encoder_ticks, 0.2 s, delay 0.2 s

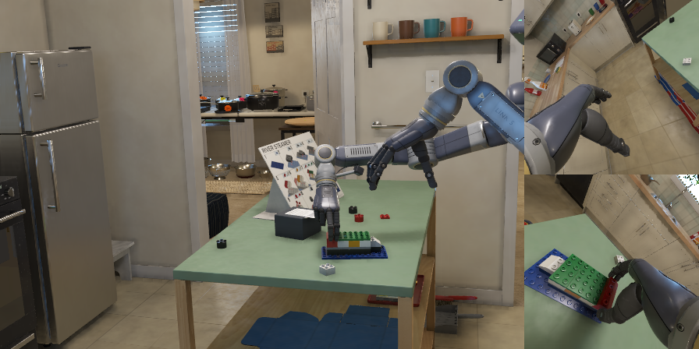R joints 17 73 -64 31 96 -87 -89, 612 -129 868, 0 0 -100, -14 99 0, 67, tips 16 5 124, 24 87 126, 7 87 125, -10 43 56, -22 42 51. L joints 84 89 -48 105 87 -96 19, 413 378 1136, 0 0 -100, -100 0 0, 96, tips 15 12 123, 21 -106 124, 4 -106 125, -13 -107 122, -28 -104 102. Torso joints 549. Base. Camera 424 1656 1426, 21 -96 -20, -98 -21 -5
2242,2883,1322,2397,3145,1057,1032,67,16,5,124,24,87,126,7,87,125,-10,43,56,-22,42,51,3002,3062,1505,3244,3040,952,2267,96,15,12,123,21,-106,124,4,-106,125,-13,-107,122,-28,-104,102,549,0,0,2048

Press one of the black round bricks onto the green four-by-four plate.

2348,2900,1320,2523,3153,1060,1159,67,15,8,125,24,87,125,6,86,126,-10,40,66,-21,39,59,3002,3062,1505,3246,3041,951,2268,96,15,12,123,21,-106,124,4,-106,125,-13,-107,122,-28,-104,102,549,0,0,2048
